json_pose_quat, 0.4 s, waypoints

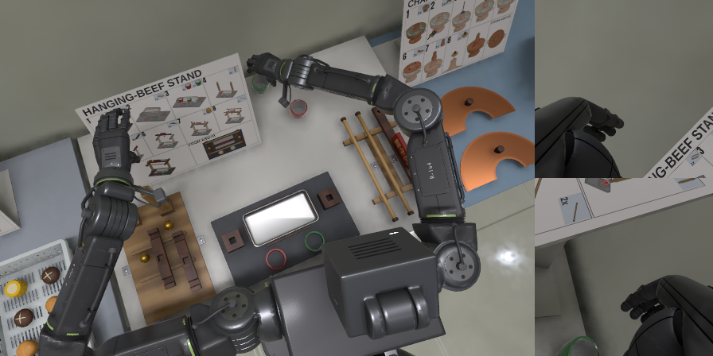R 694 10 114, 31 3 -95, 66 72 23, 70, tips 13 -1 106, 18 81 106, 4 81 105, -10 84 102, -23 82 89. L 469 341 369, 60 -6 -80, -80 7 -60, 81, tips 13 10 103, 18 -89 104, 3 -89 105, -11 -90 102, -24 -88 86. Base. Camera 121 143 1047, 27 -7 -96, -25 -97 0
{"right": {"position": [0.694, 0.010, 0.114], "rotation": [0.142, 0.369, 0.916, 0.071], "gripper": 0.070, "thumb": [0.013, -0.001, 0.106], "index": [0.018, 0.081, 0.106], "middle": [0.004, 0.081, 0.105], "ring": [-0.010, 0.084, 0.102], "little": [-0.023, 0.082, 0.089]}, "left": {"position": [0.469, 0.341, 0.369], "rotation": [0.211, -0.641, 0.699, -0.234], "gripper": 0.081, "thumb": [0.013, 0.010, 0.103], "index": [0.018, -0.089, 0.104], "middle": [0.003, -0.089, 0.105], "ring": [-0.011, -0.090, 0.102], "little": [-0.024, -0.088, 0.086]}, "base": [0.000, 0.000, 0.000]}

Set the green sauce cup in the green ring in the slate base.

{"right": {"position": [0.700, 0.010, 0.104], "gripper": 0.074, "thumb": [0.013, -0.004, 0.105], "index": [0.018, 0.082, 0.106], "middle": [0.004, 0.083, 0.105], "ring": [-0.010, 0.083, 0.102], "little": [-0.023, 0.083, 0.088]}, "left": {"position": [0.470, 0.341, 0.369]}}
